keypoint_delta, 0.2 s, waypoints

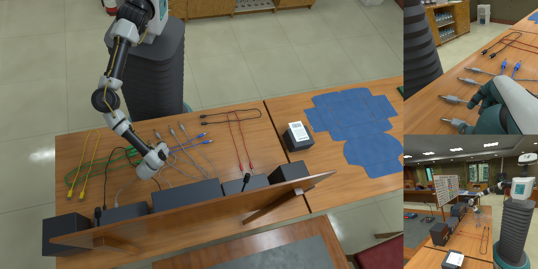R -135 1162 510, -36 78 50, 81 0 59, 15, tips 15 26 125, 15 68 126, 6 43 74, -10 40 66, -22 39 60. Base. Camera 1231, 7 89 45, 100 -8 0

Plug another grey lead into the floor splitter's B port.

R495534517500500499491500496t500500500i500500500m500500500r500500499l500500500 B500500500
